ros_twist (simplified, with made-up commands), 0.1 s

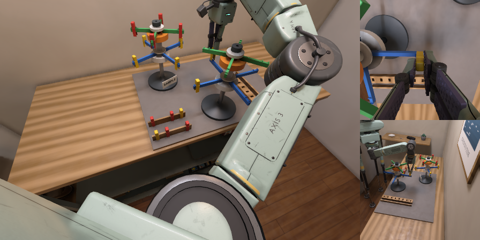R 816 82 240, -1 -1 -100, 77 63 -1, 12. Base. Camera 226 24 538, 56 19 -81, 33 -95 0

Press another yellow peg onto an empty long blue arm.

twist: {linear: {x: 0.005, y: 0.000, z: -0.024}, angular: {x: -0.05, y: 0.06, z: 0.00}}
gripper: {position: 0.000}
cmd_vel: {linear: {x: 0.000, y: 0.000}, angular: {z: 0.00}}
